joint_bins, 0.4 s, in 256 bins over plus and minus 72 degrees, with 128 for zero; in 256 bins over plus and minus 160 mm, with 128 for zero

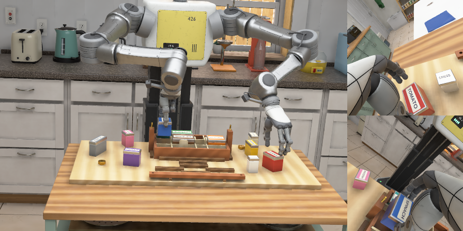R joints 69 41 -66 94 114 -101 -105, 544 -132 142, 0 0 -100, -99 12 0, 53, tips 13 16 134, 26 85 135, 7 85 135, -11 47 60. L joints 70 52 -92 97 38 -63 99, 737 233 100, 0 1 -100, -95 -31 0, 77, tips 11 -4 134, 26 -97 136, 7 -97 136, -11 -43 71. Torso joints 828. Base. Camera 2474 -485 715, -94 19 -27, 18 98 5

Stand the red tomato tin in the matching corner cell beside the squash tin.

128 128 128 127 128 128 127 93 128 128 128 128 128 128 128 128 128 128 128 128 126 126 128 125 126 129 129 189 128 128 128 128 128 128 128 128 128 128 128 128 128 128 128 128
